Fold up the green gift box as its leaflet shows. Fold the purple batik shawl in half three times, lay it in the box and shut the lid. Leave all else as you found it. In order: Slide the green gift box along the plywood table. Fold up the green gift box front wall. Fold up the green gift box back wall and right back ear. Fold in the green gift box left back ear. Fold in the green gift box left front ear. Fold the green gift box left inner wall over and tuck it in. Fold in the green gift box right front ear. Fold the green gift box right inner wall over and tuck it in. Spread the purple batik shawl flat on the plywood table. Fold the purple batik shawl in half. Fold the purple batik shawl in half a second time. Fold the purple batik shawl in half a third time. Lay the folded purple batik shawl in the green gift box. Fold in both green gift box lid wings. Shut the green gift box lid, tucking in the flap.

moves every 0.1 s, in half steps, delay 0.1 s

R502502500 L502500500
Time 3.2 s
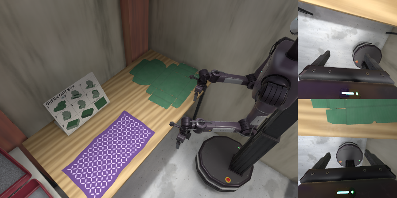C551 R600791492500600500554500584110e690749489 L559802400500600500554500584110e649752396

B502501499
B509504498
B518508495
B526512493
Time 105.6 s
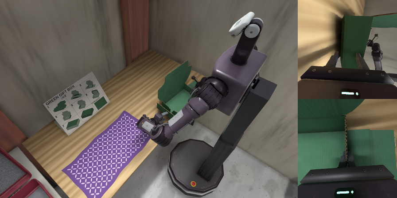C551 R598826529471591528569500572004e677741460 L538811458566538565527407526055e519726369

L517520520504500497500
L519514522502500498500
L521508523
L523504523
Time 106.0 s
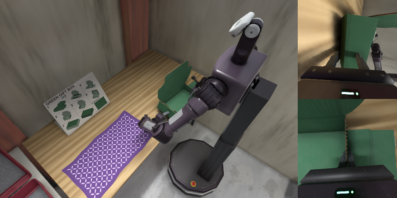C551 R598826529471591528569500572004e677741460 L541814462568534566524406523055e521730375

L523500523
L523498523
L521494523
L519488522
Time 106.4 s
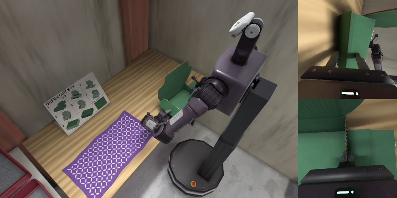C551 R598826529471591528569500572004e677741460 L546813467568534566524406524055e523732376

L517486522498500502500
L517488522495500505500
L519492522489500512500
L519498520484500516500
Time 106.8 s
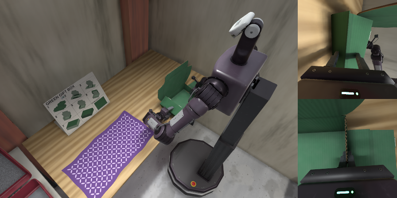C551 R598826529471591528569500572004e677741460 L550810471567538564527407526055e523732374

L516502516480500519500
L514504514479500521500
L510506511482500519500
L507506505488500514500
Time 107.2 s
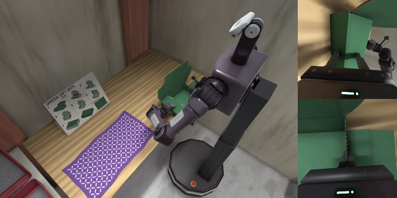C551 R598826529471591528569500572004e677741460 L553810474559556558540417539055e523731372

L503506504493500507500
hold
hold
L502504502495500507500
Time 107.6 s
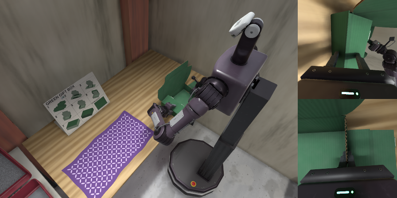C551 R598826529471591528569500572004e677741460 L553811475557561555544421543055e523731372

L505506503489500512500e491494505
L507510505482500517500
L507512505477500523500
L507510505475500526500
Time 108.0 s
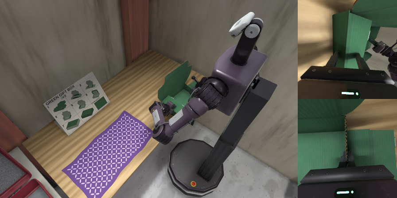C551 R598826529471591528569500572004e677741460 L554811475550572549551430550056e521730374

L505510503475500526500
L505512503477500523500
L507512505477500523500
L507510505475500526500
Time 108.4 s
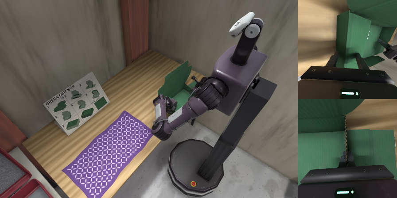C551 R598826529471591528569500572004e677741460 L554813476535587535562451561055e520731380

L507512505475500526500
L505514503475500526500
L505516503475500524500
L503518504475502524500
